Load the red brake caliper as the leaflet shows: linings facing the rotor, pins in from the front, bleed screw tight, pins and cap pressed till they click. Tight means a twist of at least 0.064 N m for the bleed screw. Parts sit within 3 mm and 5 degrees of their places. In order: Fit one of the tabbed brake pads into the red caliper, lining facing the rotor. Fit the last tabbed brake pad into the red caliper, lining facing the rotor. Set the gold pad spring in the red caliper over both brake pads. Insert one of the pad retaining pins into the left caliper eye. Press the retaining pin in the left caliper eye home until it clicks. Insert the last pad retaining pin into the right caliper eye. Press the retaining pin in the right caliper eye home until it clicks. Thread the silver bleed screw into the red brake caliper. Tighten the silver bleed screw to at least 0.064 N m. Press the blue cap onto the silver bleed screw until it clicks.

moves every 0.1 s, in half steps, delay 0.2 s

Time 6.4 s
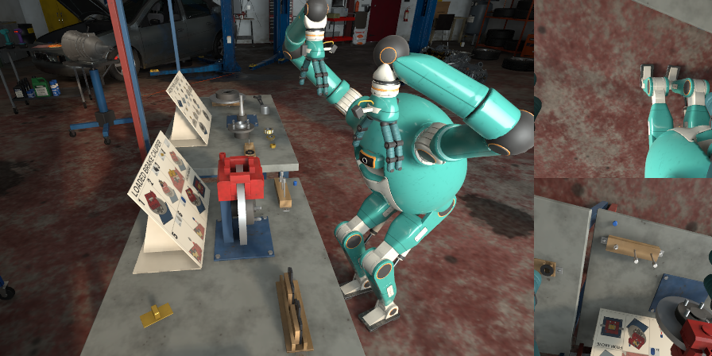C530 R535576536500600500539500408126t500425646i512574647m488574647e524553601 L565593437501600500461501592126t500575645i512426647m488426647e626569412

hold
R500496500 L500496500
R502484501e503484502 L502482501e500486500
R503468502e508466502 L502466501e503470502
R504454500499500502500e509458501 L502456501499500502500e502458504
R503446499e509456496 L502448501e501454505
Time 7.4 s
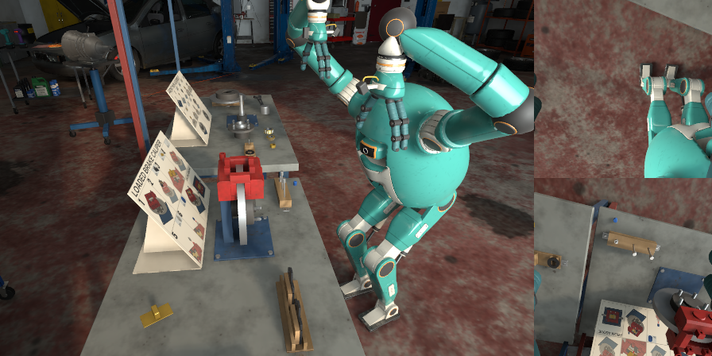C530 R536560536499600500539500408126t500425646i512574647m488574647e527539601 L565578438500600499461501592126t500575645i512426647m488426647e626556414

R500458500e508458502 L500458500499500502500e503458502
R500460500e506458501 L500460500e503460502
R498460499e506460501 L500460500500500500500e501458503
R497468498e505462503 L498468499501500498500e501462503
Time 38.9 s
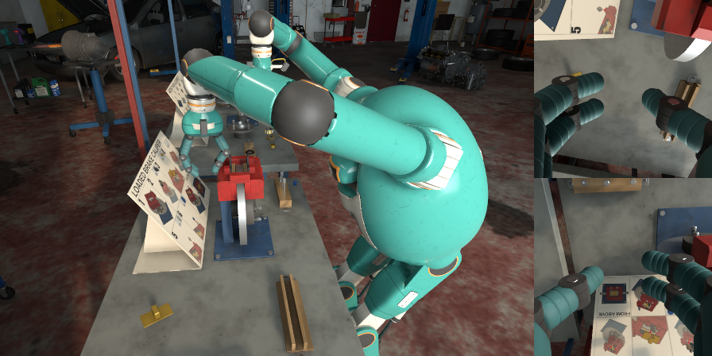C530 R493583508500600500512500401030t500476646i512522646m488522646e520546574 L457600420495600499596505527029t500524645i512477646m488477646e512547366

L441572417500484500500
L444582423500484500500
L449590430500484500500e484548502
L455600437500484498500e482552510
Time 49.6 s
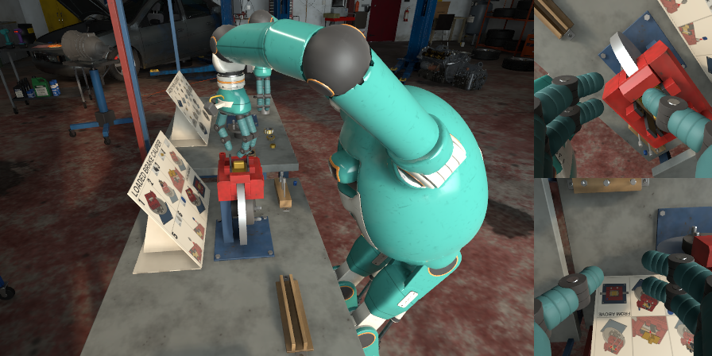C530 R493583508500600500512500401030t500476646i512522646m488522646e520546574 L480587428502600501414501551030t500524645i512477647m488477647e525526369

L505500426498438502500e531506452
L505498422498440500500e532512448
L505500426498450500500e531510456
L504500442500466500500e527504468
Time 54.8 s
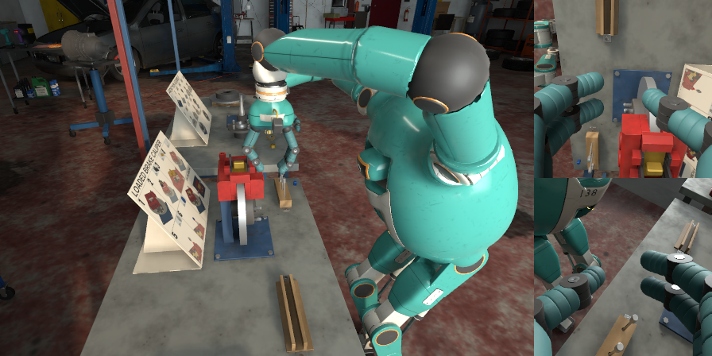C530 R520608521543542420422473444027t500477646i512522646m488522646e563573596 L501587408500600500401500490030t500524645i512477647m488477647e555528356

R502508500497506496500
R500508500497506496500e509514505
R500508500497506496500e505524505
R502508502495506495500e509520505
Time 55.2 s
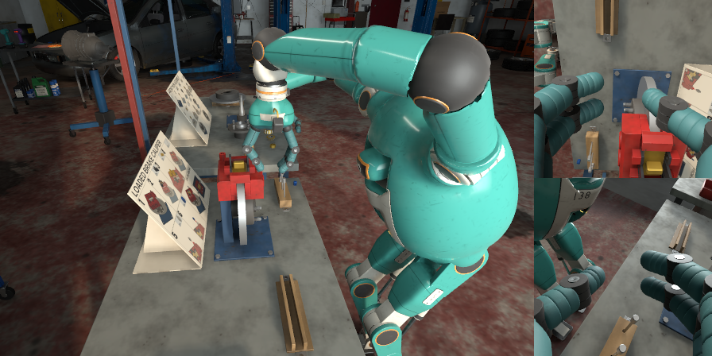C530 R520610521540539417418474449027t500477646i512522646m488522646e565574597 L501587408500600500401500490030t500524645i512477647m488477647e555528356

R501512504493510493500e519526508
R503524504489522489500e537544515 Le502494502
R505532507484530486500e550558516
R507540507482536484500e567570516
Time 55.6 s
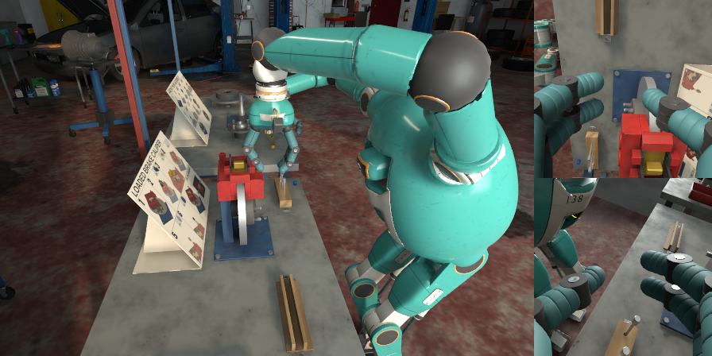C530 R520613521533532411412476459027t500477646i512522646m488522646e569581599 L501586408500600500401500490030t500524645i512477647m488477647e555526357

R505544507480544483500e589594511
R507552509478552481500e613620498
R509552509478554483500e627624479
R511558507479556487500e632620458
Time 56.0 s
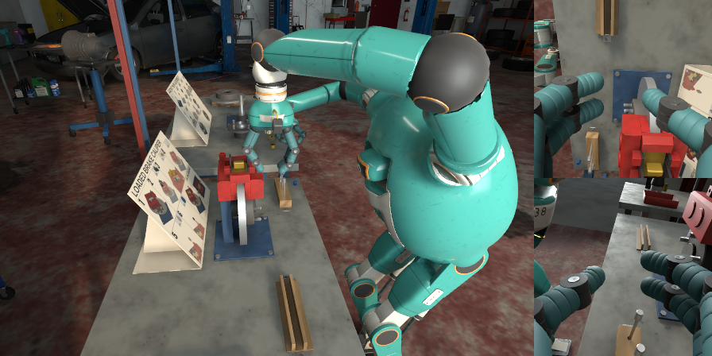C530 R520622523504514401402484493027t500477646i512522646m488522646e589601600 L501587408500600500401500490030t500524645i512477647m488477647e555527356

R507558505483558490500e633610438
R506558503485560490500e628592423
R506560503487560492500e617568418
R506564503491560495500e607546416
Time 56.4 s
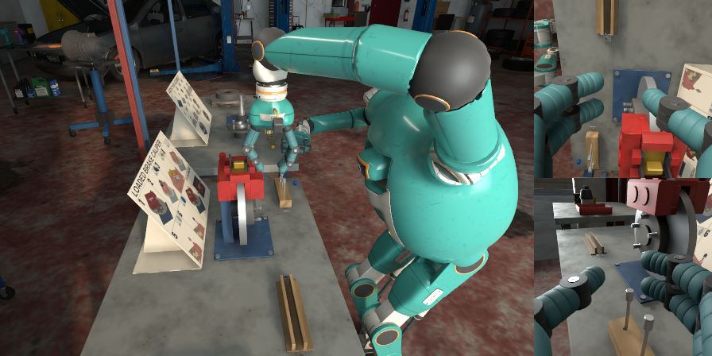C530 R521635524462502408408494538027t500477646i512522646m488522646e617625587 L501587408500600500401500490030t500524645i512477647m488477647e555527356

R504568500494558497500
R500566498496552498500
R497552494498540498500
R495536493500524500500
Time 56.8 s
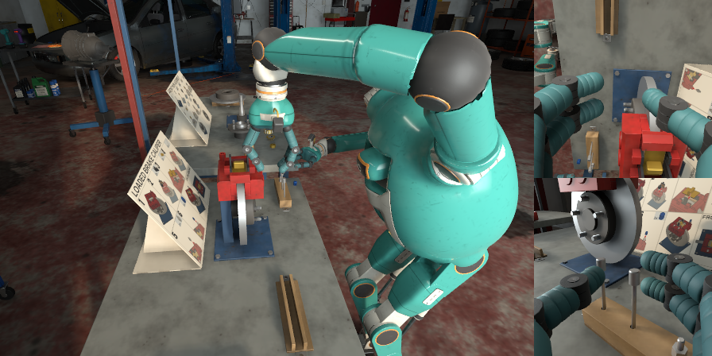C530 R521649525426499432432499574027t500477646i512522646m488522646e637635567 L501587408500600500401500490030t500524645i512477647m488477647e555527356

R496518498500510500500
hold
hold
hold
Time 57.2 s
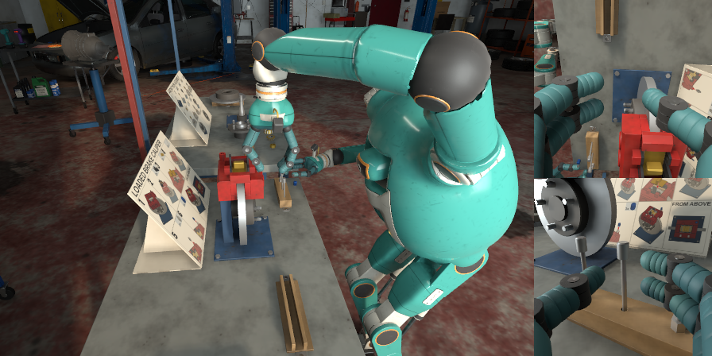C530 R520654525419499441441500581027t500477646i512522646m488522646e640638559 L501587408500600500401500490030t500524645i512477647m488477647e555527356

R491502491503500494500t500501500
R482504484503500490500t500505499i500497500m500497500
R478504481503500492500t500503500
R476504481503500494500t500504499
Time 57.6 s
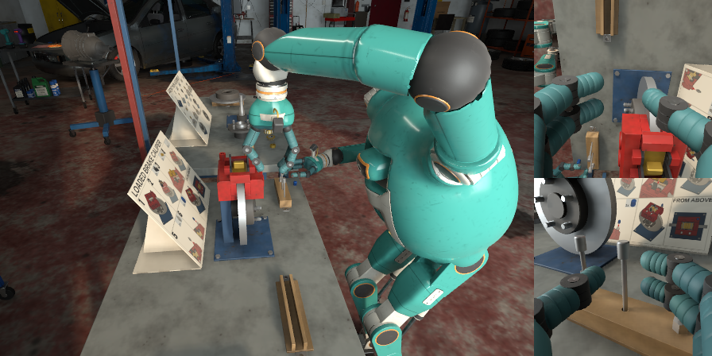C530 R518654523419503441441501581026t500478645i512521646m488521646e638637563 L501587408500600500401500490030t500524645i512477647m488477647e555527357

R476504481t500500501
R480502485t500499500
R489500493
hold
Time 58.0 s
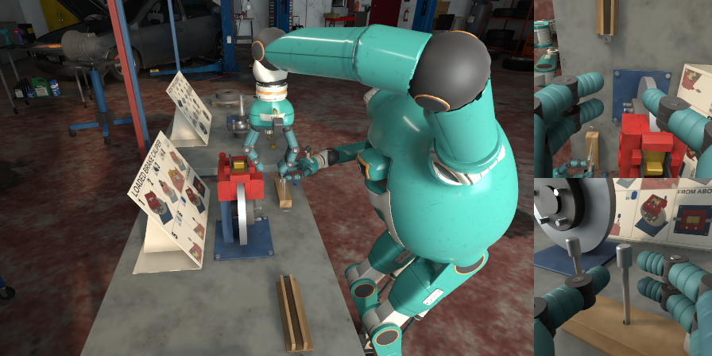C530 R513655519419505441441501581021t500480645i512519646m488519646e632638567 L501587408500600500401500490030t500524645i512477647m488477647e555527357

R500500498
Rt500504500i500497500m500497500
Ri500496500m500496500
Rt500504500
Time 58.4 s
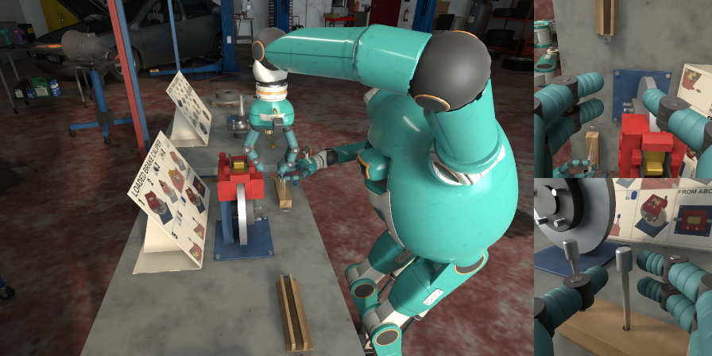C530 R513655519419505441441501581021t500480645i512518646m488518646e632638568 L501587408500600500401500490030t500524645i512477647m488477647e555527357

Rt500504500i500496500m500496500
Rt500504500i500496500m500496500
Rt500504500i500496500m500496500
Rt500504500i500496500m500496500
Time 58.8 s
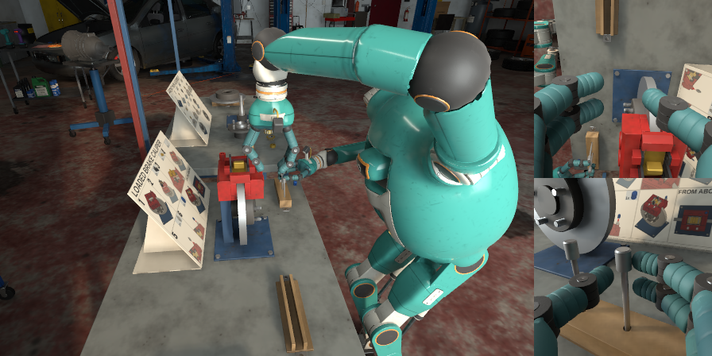C530 R513655519419505441441501581011t500485645i512514646m488514646e632638568 L501587408500600500401500490030t500524645i512477647m488477647e555527357

Rt500504500i500496500m500496500
Rt500499500i500501500m500496500
Rt500499500i500501500m500496500
Rm500495500
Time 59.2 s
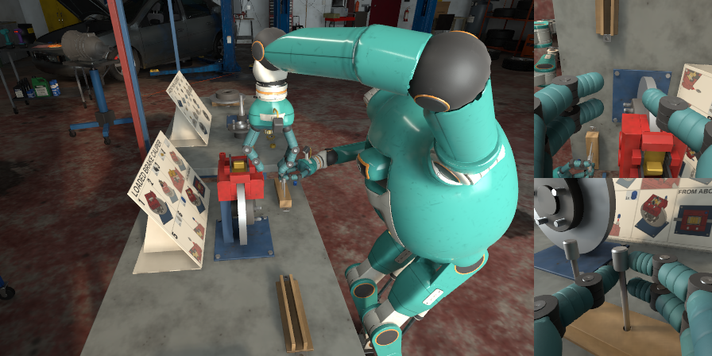C530 R513655519419505441441501581006t500488646i512512647m488510646e632638568 L501587408500600500401500490030t500524645i512477647m488477647e555527356

Rt500505498i500496499m500499499
Rt500508497i500494498m500498498
hold
Rm500496498
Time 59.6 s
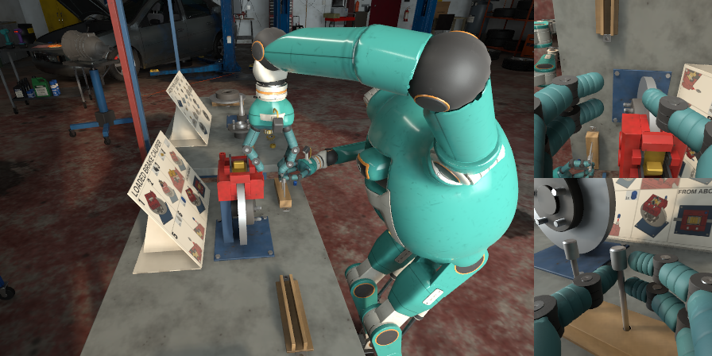C530 R513655519419505441441501581004t500489645i512511646m488509646e632638568 L501587408500600500401500490030t500524645i512477647m488477647e555527356

Rt500507498i500494498m500495498
Rt500508497i500493497m500494497
hold
hold
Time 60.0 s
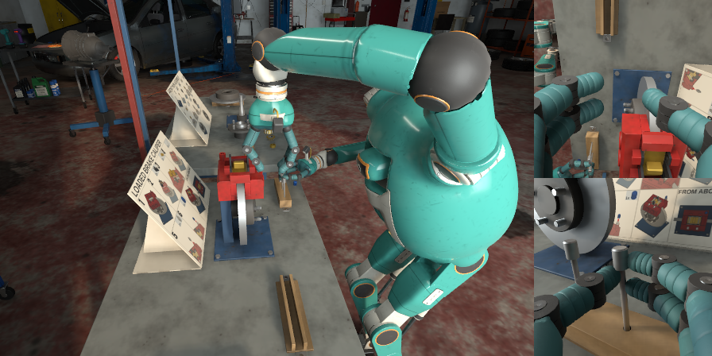C530 R513655519419505441441501581003t500490645i512511646m488509646e632638568 L501587408500600500401500490030t500524645i512477647m488477647e555527356

R500482500m500494498
R498464500
R498452500500498500500
R498446500500494500500e477456556
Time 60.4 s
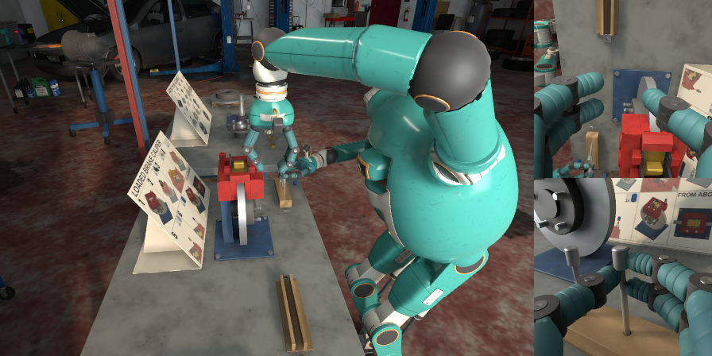C530 R513651519419505441441501581003t500490645i512511646m488508646e631636571 L501587408500600500401500490030t500524645i512477647m488477647e555527357

R497432496500478500500e457446569
R495420491502462500500i500492497e439446569
R498416484506450503500t500509496i500491497m500493497e424448565
R501418474509442505500t500510495i500490496m500492496
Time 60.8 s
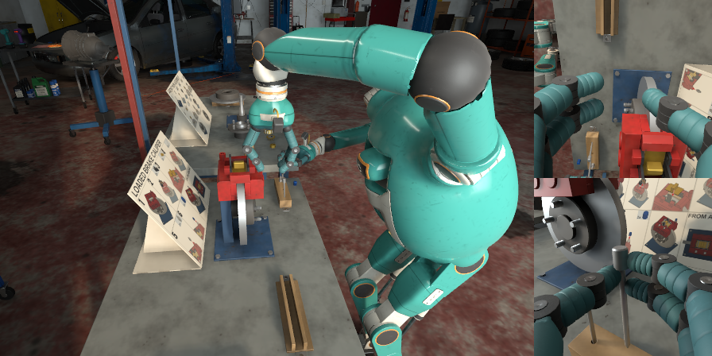C530 R512636517430506429429501570003t500490645i512511646m488508646e622625585 L501587408500600500401500490030t500524645i512477647m488477647e555527357

R502426466513440508500t500511495
R505434462515440510500i500490496
R505444458519442512500t500509496i500491496m500493497
R506452454520444515500t500507497i500493497m500495498e375450515
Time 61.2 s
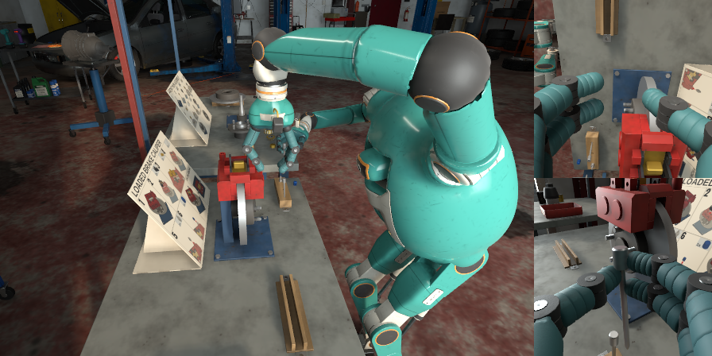C530 R513620510467512406406492532002t500490645i512511646m488508646e600615596 L501587408500600500401500490030t500524645i512477647m488477647e555527356

R506460452522446517500
R508466453524448519500
R508470455526452521500
R507474457526456521500e395472471
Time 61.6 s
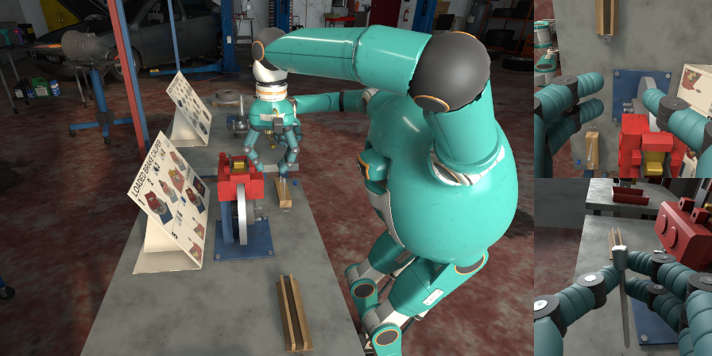C530 R516611499506527404403479488002t500490645i512511646m488508646e573604597 L501587408500600500401500490030t500524645i512477647m488477647e555527357

R508478455526458521500e395506455
R506480452527458525500e385522436
R506480448529456528500e382504427
R507480444530456532500e385476419
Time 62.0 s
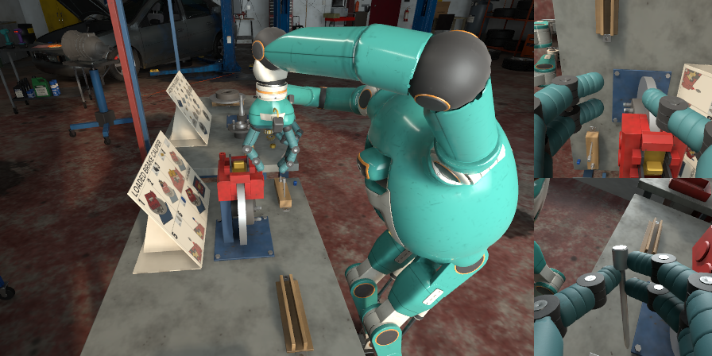C530 R518607490530548418418470452002t500490645i512511646m488508646e549603588 L501587408500600500401500490030t500524645i512477647m488477647e555527357

R509484443532458534500
R509486443532458536500t500508497i500491497m500494498
R507490442532458536500t500510496i500490496m500493497
R507492440530460536500t500508497i500491497m500494498
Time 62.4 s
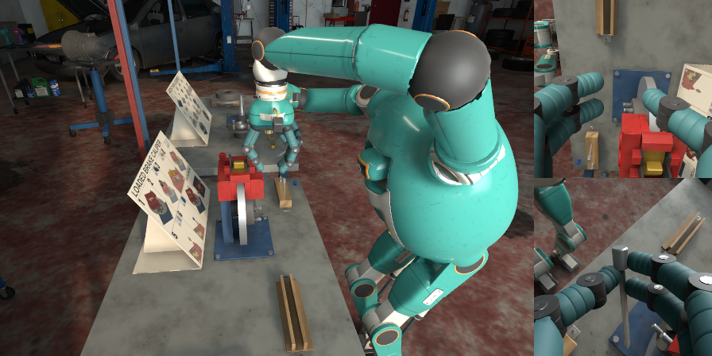C530 R519605478538574445447469421003t500490645i512511646m488508646e525596569 L501587408500600500401500490030t500524645i512477647m488477647e555527357

R508494438530462538500t500510496i500491496m500493497
R506498436529462540500t500508496m500494497e450420395
R500506436529462542500t500510496m500493497e467398403
R488512436529464542500t500511495i500490496m500492497e480404403
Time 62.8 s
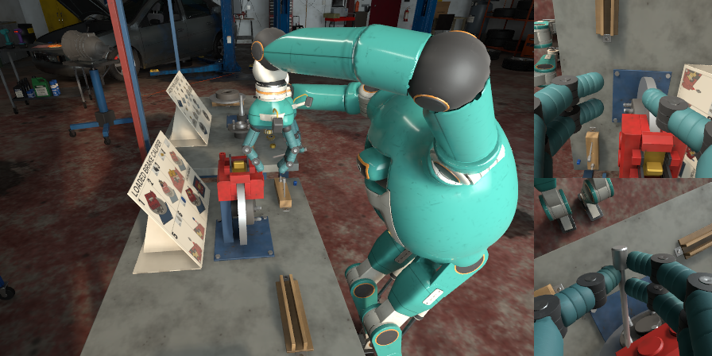C530 R520604465527593476481480404002t500490645i512510646m488508646e510583546 L501587408500600500401500490030t500524645i512477647m488477647e555527357

R481516445524470537500e492420416
R476518465517478528500e499450443
R478512483510486519500e500478468
Rt500509496i500491496m500494497e499494488
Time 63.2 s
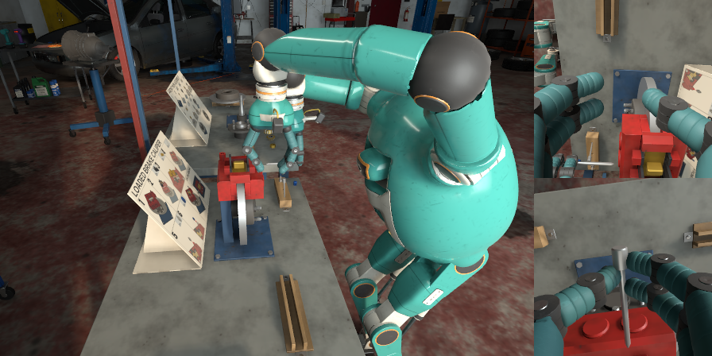C530 R516608454503600498508498400002t500490645i512510646m488508646e507566528 L501587408500600500401500490030t500524645i512477647m488477647e555527357

R498500500t500507497i500493497m500495498
R500498500
hold
R498502500
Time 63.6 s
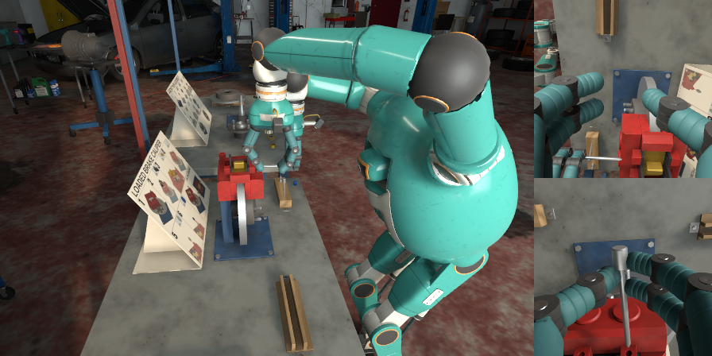C530 R514609453500600500510500401002t500490645i512510646m488508646e507565526 L501587408500600500401500490030t500524645i512477647m488477647e555527356

R494502499500500498500
R490504499500500496500
R488504499501502494500
R490504499
R490502499
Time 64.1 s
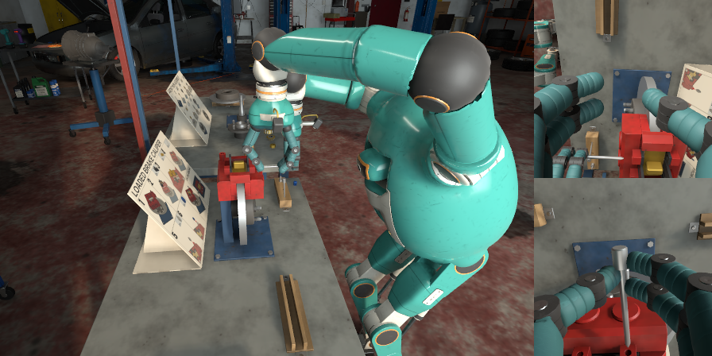C530 R512609453502600500510500400002t500490645i512510646m488508646e507566526 L501587408500600500401500490030t500524645i512477647m488477647e555527356

R490500499
R492500497
R492500497
R492500499
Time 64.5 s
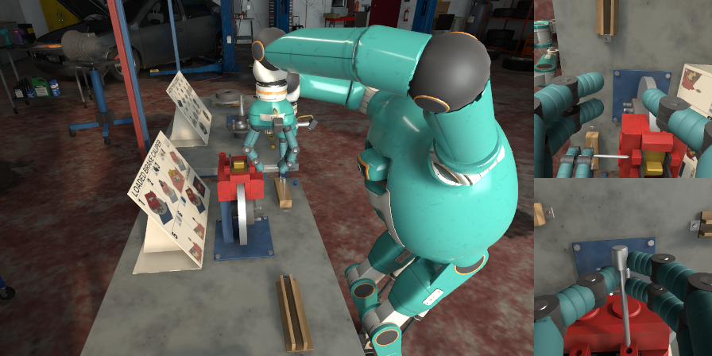C530 R510610453503600500509500400002t500490645i512510646m488508646e507566526 L501587408500600500401500490030t500524645i512477647m488477647e555527356

R492500499
R492500499
R492500499
R492500499
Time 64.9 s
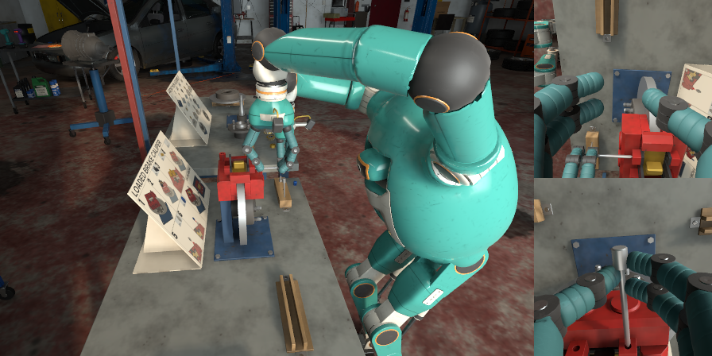C530 R509610453503600500509500400002t500490645i512510646m488508646e507567526 L501587408500600500401500490030t500524645i512477647m488477647e555527356

R490500499
R490498499e502490500
R490498499e504482500
R488500499e504482502
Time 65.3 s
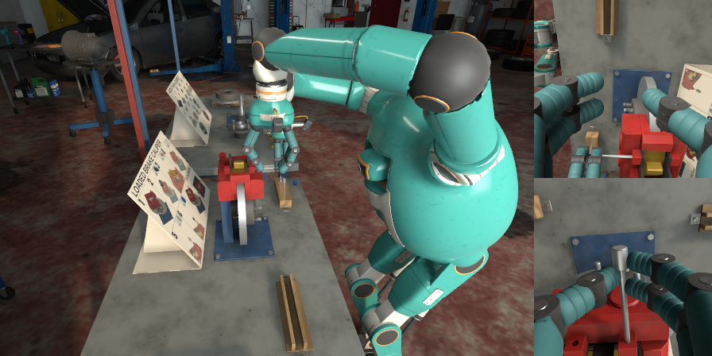C530 R507610453503600500509500400002t500490645i512510646m488508646e507566526 L501587408500600500401500490030t500524645i512477647m488477647e555527356

R488500499e502488500
R490500499e500496498
R490498499e500498498
R490500499
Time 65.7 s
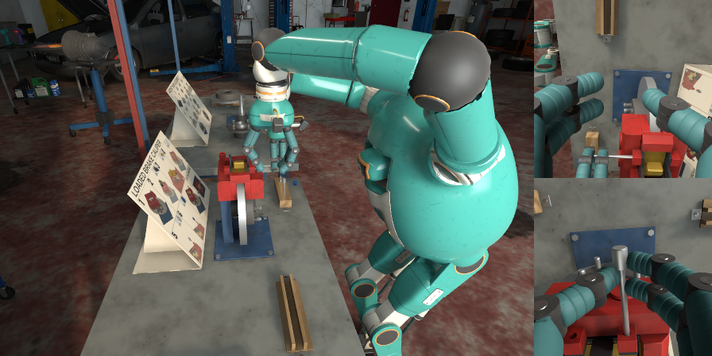C530 R504610452503600501509500400002t500490645i512510646m488508646e507563526 L501587408500600500401500490030t500524645i512477647m488477647e555527356

R490500497
R490500497
R492500499
hold
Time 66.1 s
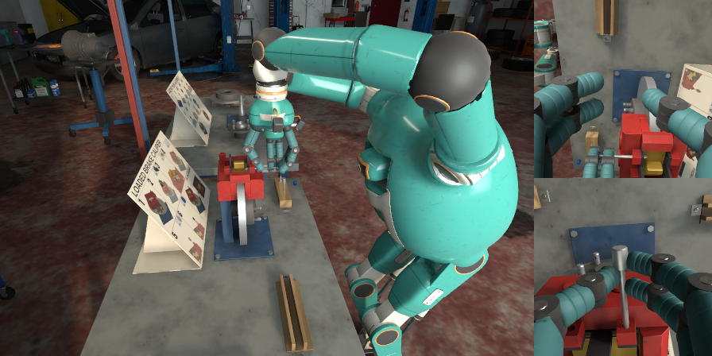C530 R502610452503600500509500400002t500490645i512510646m488508646e507564525 L501587408500600500401500490030t500524645i512477647m488477647e555527356

R498500500
hold
hold
R494500499
R486500498
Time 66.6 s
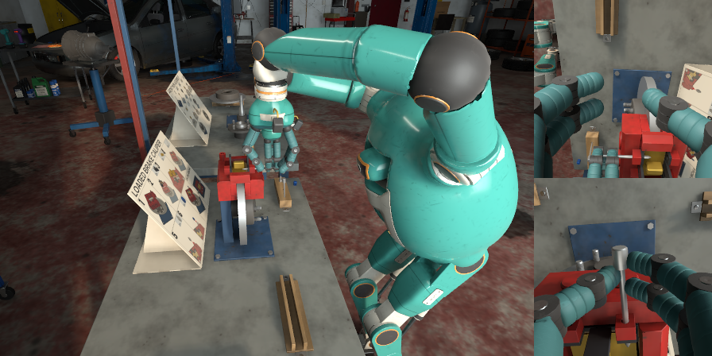C530 R501610452503600500509500400002t500490645i512510646m488508646e507564525 L501587408500600500401500490030t500524645i512477647m488477647e555527356

R482500498
R482500498t500505498i500494497m500496498
R488500499t500501500i500498500m500499500
Rt500498501i500502501m500502501
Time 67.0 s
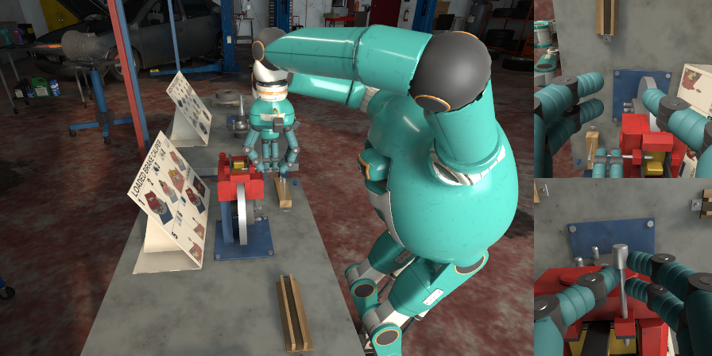C530 R499609452503600500509500400001t500490645i512510646m488507646e507564524 L501587408500600500401500490030t500524645i512477647m488477647e555527356

Rt500497500i500505501m500504500
Rt500496500i500506500m500505500
Rt500495500i500506500m500505500
R500500500i500503500m500505500
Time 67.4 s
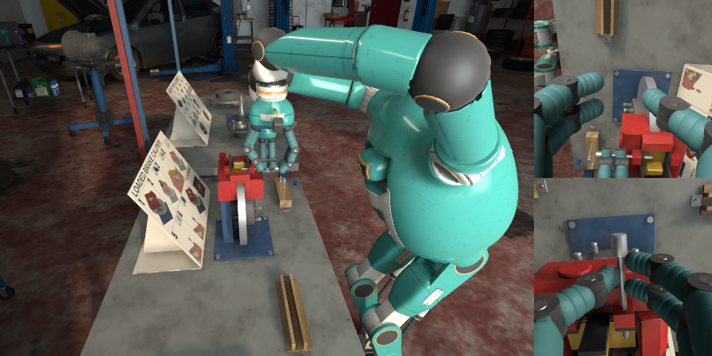C530 R498609451503600500509500400005t500488645i512511646m488509646e507564524 L501587408500600500401500490030t500524645i512477647m488477647e555527356

Rt500497500m500504500
R502500500t500496500i500503500m500505500
R518500504
R535500506
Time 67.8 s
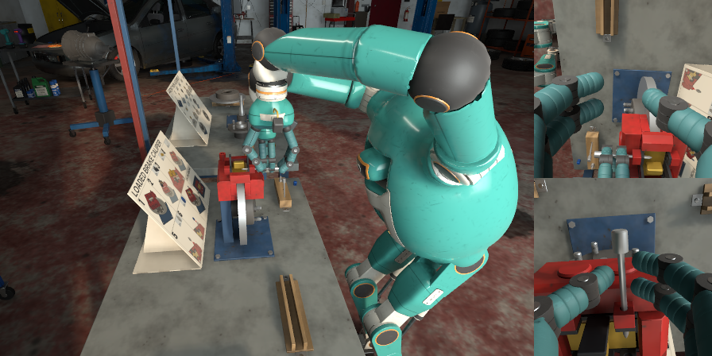C530 R498610451503600500509500400014t500484645i512515646m488514646e507564524 L501587408500600500401500490030t500524645i512477647m488477647e555527356

R547500508
R549500510500500498500
R540500517
R526502521
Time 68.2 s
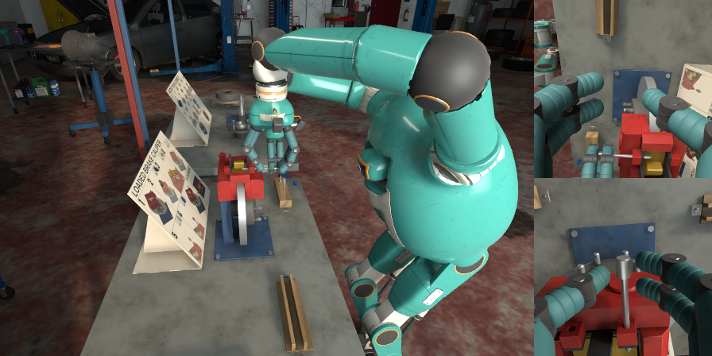C530 R506609453503600500509500400020t500481645i512518646m488518646e507564526 L501587408500600500401500490030t500524645i512477647m488477647e555527356

R506502521
R492500515
R493498507
hold
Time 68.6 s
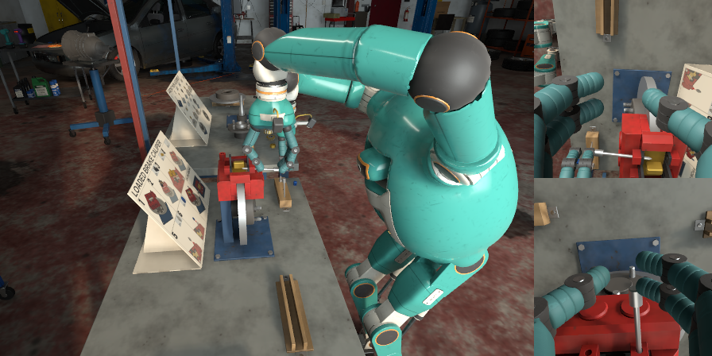C530 R510610457504600500509500400020t500481645i512518646m488518646e508564531 L501587408500600500401500490030t500524645i512477647m488477647e555527356

R498500500m500500501
hold
hold
hold
R501508492500498504500t500498500i500502500m500502500
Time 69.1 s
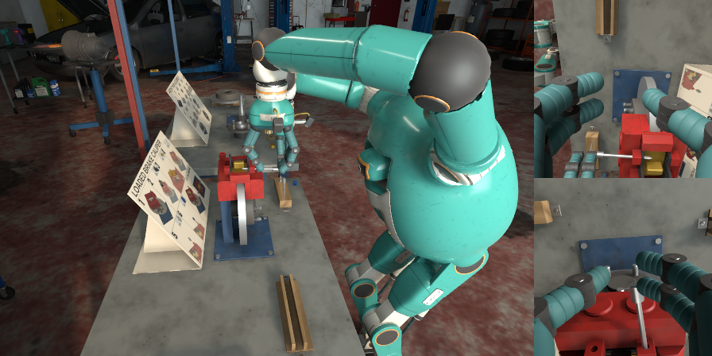C530 R509609457504600500509500400020t500481645i512518646m488518647e508564531 L501587408500600500401500490030t500524645i512477647m488477647e555527356

R500514486499494508500
R490510487m500503500e499498490
R479504491500498502500m500501499e501494494
R473500493
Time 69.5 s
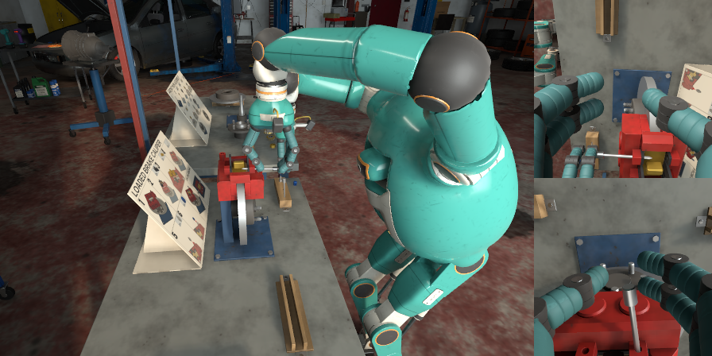C530 R508611455500600500512500401023t500479645i512520646m488520647e508564529 L501587408500600500401500490030t500524645i512477647m488477647e555527356

R475500493
R476500495
R478500495
R486500496
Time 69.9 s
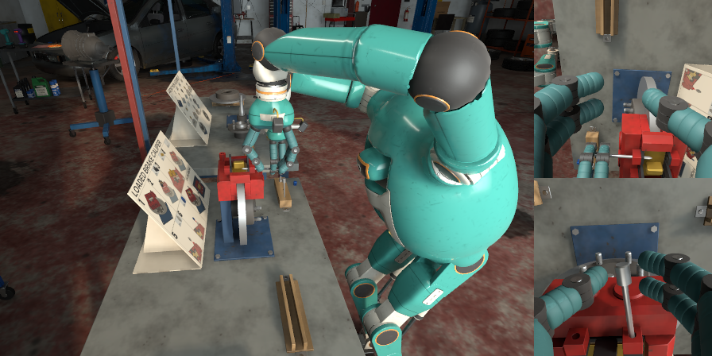C530 R502611454500600500512500401024t500479645i512520646m488520646e507564528 L501587408500600500401500490030t500524645i512477647m488477647e555527357

hold
hold
Rt500504500i500497500m500497500
Ri500496500
Rt500505500m500496500
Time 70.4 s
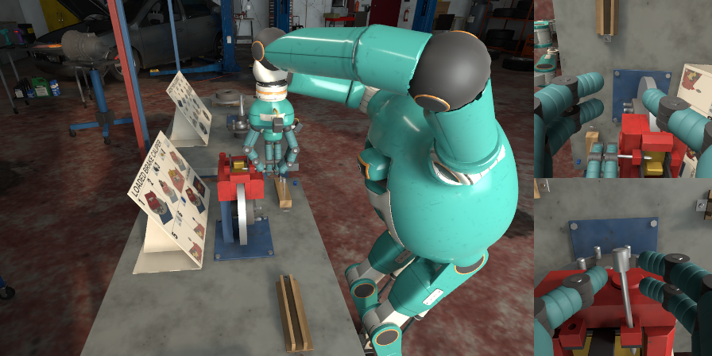C530 R501611453500600500512500401023t500480645i512520646m488520646e507564527 L501587408500600500401500490030t500524645i512477647m488477647e555527357

Rt500505500i500496500m500496500
Rt500504500i500496500
Rt500504500i500496500m500496500
Rt500504500i500496500m500496500
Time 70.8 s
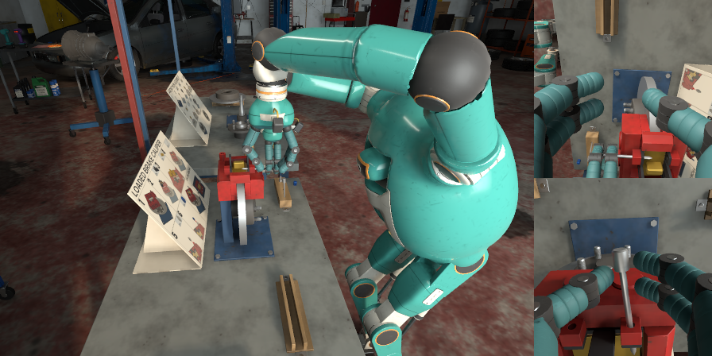C530 R501611453500600500512500401012t500486645i512515646m488515646e507564527 L501587408500600500401500490030t500524645i512477647m488477647e555527357

Rt500504500i500496500
Rt500499500i500499500m500496500
Rt500499500i500501500m500496501
hold
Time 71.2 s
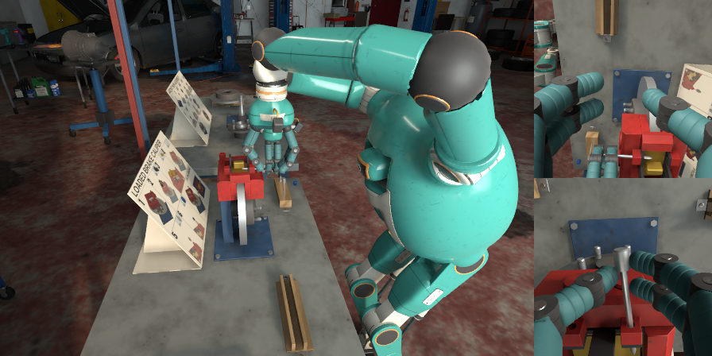C530 R501611453500600500512500401007t500488646i512513647m488512646e507564527 L501587408500600500401500490030t500524645i512477647m488477647e555527357

Rt500501500i500499500m500501500
Rt500505498i500496499m500498498
Rt500507497i500495498m500496497
Ri500495498m500495498
Rt500506498i500494498m500494498
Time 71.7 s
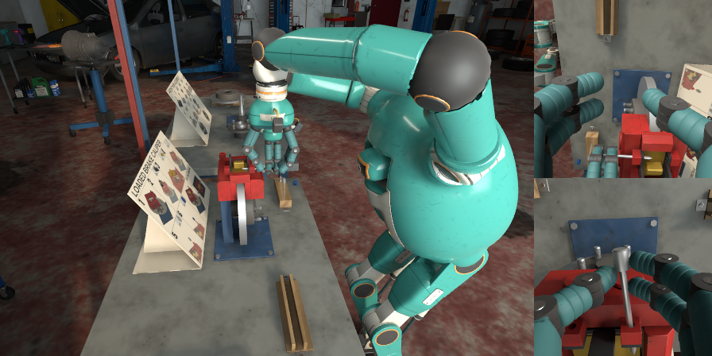C530 R501611453500600500512500401006t500488645i512512647m488511646e507564527 L501587408500600500401500490030t500524645i512477647m488477647e555527357

Rt500507498i500494498m500494498
hold
Rt500507497i500493498m500493498
Rt500508496i500492497m500493497
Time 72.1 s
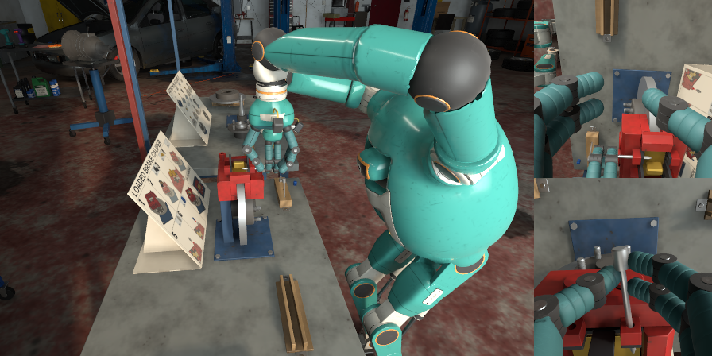C530 R501611453500600500512500401003t500490645i512511646m488510646e507564527 L501587408500600500401500490030t500524645i512477647m488477647e555527357

hold
hold
R500496498501504494500
R500494496501510490500
